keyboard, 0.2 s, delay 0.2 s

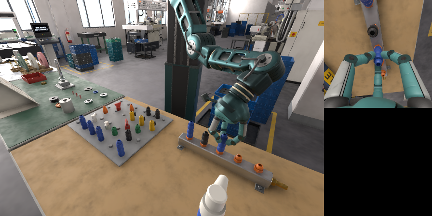R 203 338 360, 1 100 1, 98 -1 22, 16, tips 0 -15 152, 14 8 152, -15 9 152. Base. Camera 438, 0 52 85, 100 1 0

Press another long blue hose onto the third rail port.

> a1 f3 w1 x15 thumb 0 5 -3 index -5 -3 -5 middle 5 -3 -5
